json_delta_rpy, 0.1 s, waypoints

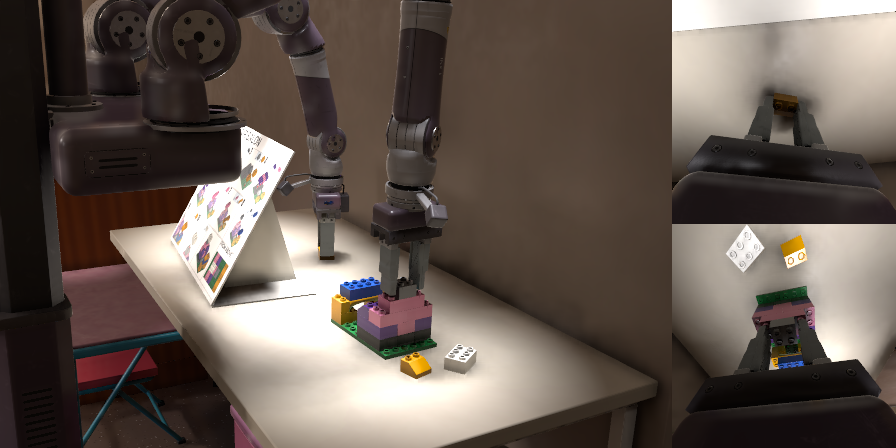R 361 -233 104, 0 5 -100, -100 -3 0, 40. L 461 196 23, 1 0 -100, 37 93 0, 30. Base. Camera -232 -1086 481, 47 84 -27, 88 -48 2

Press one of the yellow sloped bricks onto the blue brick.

{"right": {"position": {"x": -1.0, "y": 0.4, "z": -0.1}, "rotation": {"roll": 0.6, "pitch": 0.0, "yaw": 0.1}}, "left": {"position": {"x": -1.0, "y": -0.2, "z": 0.2}, "rotation": {"roll": 0.0, "pitch": 0.0, "yaw": 0.4}, "grip": 0.22}, "base": {"forward": -0.6, "left": 0.0, "turn_left": 0.0}}
